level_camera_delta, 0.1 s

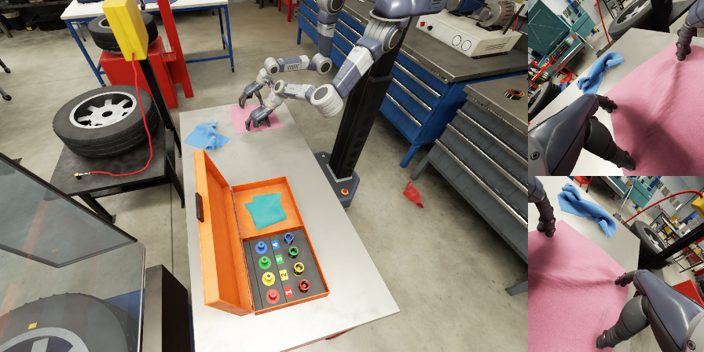R -78 803 1188, -2 100 -1, -98 -2 -21, 96, tips 15 -12 123, 24 101 125, 7 107 125, -10 40 66, -21 39 60. L -37 802 994, -2 100 0, 98 2 21, 94, tips 15 10 124, 24 -100 125, 7 -99 125, -10 -40 66, -21 -39 60. Base. Camera 817, -1 77 63, 100 1 0

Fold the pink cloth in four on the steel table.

R501503500500500499500t500497499i500504500m500505500r500500500l500500500 L503502501500500500502t500504498i500496500m499494500r500500500l500500500 B500500500
